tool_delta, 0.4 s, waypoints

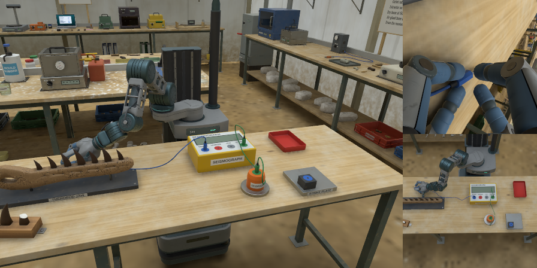R -550 668 1064, -83 55 -2, -41 -59 70, 24, tips 0 -22 157, 20 0 158, 0 21 157, -22 0 157. Base. Camera 695, 1 44 90, 100 -1 0

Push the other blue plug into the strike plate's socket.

R499497501500500500476t500534477i450500459m500450459r547500460 B500500500
